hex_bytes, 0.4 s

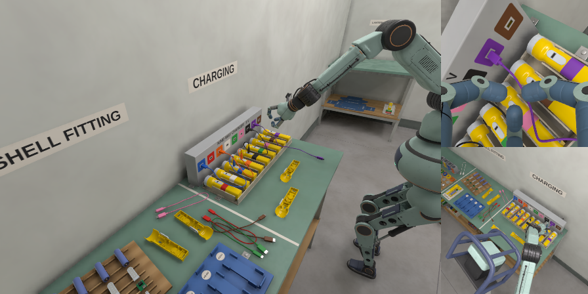R 247 529 1079, -46 71 53, 65 68 -35, 19, tips 0 -17 132, 15 8 132, -15 9 132. Base. Camera 679, -2 53 85, 100 4 0

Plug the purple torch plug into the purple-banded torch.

88695E67240F9E3A8FDE7800800800800800800800800800800800800
